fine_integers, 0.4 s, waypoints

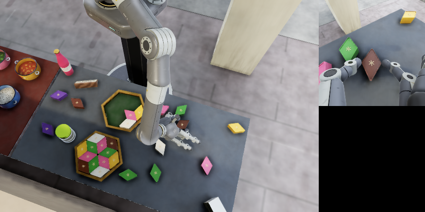R 216 536 838, -68 25 -69, 35 94 0, 56, tips 0 -41 176, 30 124 157, 0 38 178, -30 124 157. Camera 628 681 2034, -33 -23 -92, -60 80 2
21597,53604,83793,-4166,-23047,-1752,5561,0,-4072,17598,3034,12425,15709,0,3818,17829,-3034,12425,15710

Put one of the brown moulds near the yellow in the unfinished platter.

21604,53622,83873,-4167,-23050,-1751,3573,0,-3668,17505,3034,12025,16009,0,3197,17756,-3034,12025,16010
